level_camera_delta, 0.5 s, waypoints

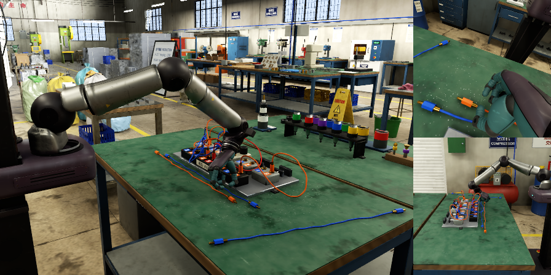R 68 479 1045, 22 92 -34, -84 0 -55, 9, tips 18 30 107, 18 65 107, 6 43 74, -10 40 66, -21 39 59. Base. Camera 510, 0 27 96, 100 0 0

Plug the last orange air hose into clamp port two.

R500505500500500499500t500500500i500500500m500501500r500500500l500500499 B500500500
